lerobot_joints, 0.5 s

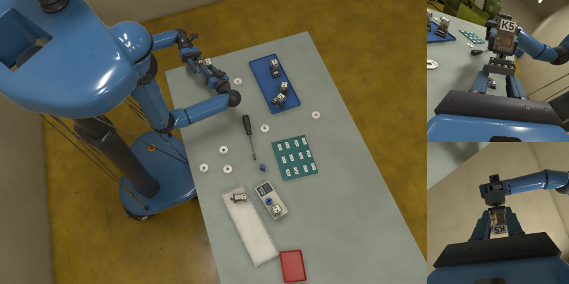R joints 25 -8 93 83 -97 -71, 423 -135 987, 31 94 -12, -85 33 41, 34. L joints -13 20 48 83 -97 92, 418 -90 941, -39 -92 -7, -85 33 42, 39. Torso joints 776. Base. Camera -225 -864 2294, 26 32 -91, 63 -77 -9
{"right_j1.pos": 25.4, "right_j2.pos": -7.5, "right_j3.pos": 93.0, "right_j4.pos": 82.7, "right_j5.pos": -96.6, "right_j6.pos": -70.9, "right_grip.pos": 36, "left_j1.pos": -13.3, "left_j2.pos": 19.6, "left_j3.pos": 48.3, "left_j4.pos": 82.7, "left_j5.pos": -97.5, "left_j6.pos": 91.7, "left_grip.pos": 41, "t1.pos": 775.9, "forward.pos": 0.0, "left.pos": 0.0, "turn_left.pos": 0.0}

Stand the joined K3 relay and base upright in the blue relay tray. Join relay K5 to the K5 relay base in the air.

{"right_j1.pos": 24.1, "right_j2.pos": -8.5, "right_j3.pos": 92.2, "right_j4.pos": 80.9, "right_j5.pos": -96.4, "right_j6.pos": -71.8, "right_grip.pos": 0, "left_j1.pos": -14.0, "left_j2.pos": 19.9, "left_j3.pos": 50.3, "left_j4.pos": 85.0, "left_j5.pos": -96.7, "left_j6.pos": 93.0, "left_grip.pos": 31, "t1.pos": 776.0, "forward.pos": 0.1, "left.pos": 0.0, "turn_left.pos": 0.0}
